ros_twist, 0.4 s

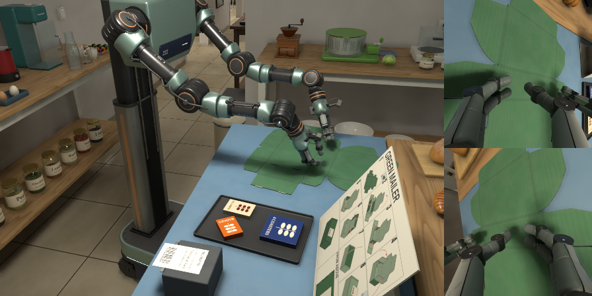R 735 -74 56, 44 43 -79, -8 -86 -51, 19, tips 0 -19 146, 12 18 147, -12 18 147. L 735 84 56, 44 -43 -79, 9 -86 51, 20, tips 0 19 146, 12 -18 147, -12 -18 147. Base. Camera 979 -1244 734, -41 77 -48, 89 46 -3

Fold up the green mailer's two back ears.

right_twist: {linear: {x: 0.001, y: -0.245, z: -0.026}, angular: {x: -0.26, y: 0.08, z: -0.09}}
right_gripper: {position: 0.020}
right_thumb: {thumb_x: 0.000, thumb_y: 0.000, thumb_z: 0.000}
right_index: {index_x: 0.000, index_y: 0.000, index_z: 0.000}
right_middle: {middle_x: 0.000, middle_y: 0.000, middle_z: 0.000}
left_twist: {linear: {x: 0.003, y: 0.240, z: -0.022}, angular: {x: 0.28, y: 0.07, z: 0.10}}
left_gripper: {position: 0.020}
left_thumb: {thumb_x: 0.000, thumb_y: 0.000, thumb_z: 0.000}
left_index: {index_x: 0.000, index_y: 0.000, index_z: 0.000}
left_middle: {middle_x: 0.000, middle_y: 0.000, middle_z: 0.000}
cmd_vel: {linear: {x: 0.000, y: 0.000}, angular: {z: 0.000}}
